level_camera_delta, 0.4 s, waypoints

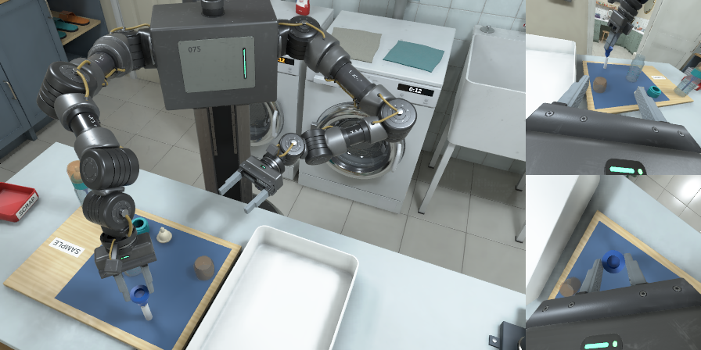R -272 792 469, 12 95 -28, -92 0 -39, 39. L -74 772 715, -68 17 -71, -73 0 69, 82. Base. Camera 920, -1 69 72, 100 1 0

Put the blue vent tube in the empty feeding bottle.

R488359525501479500498 L500500500 B500500500
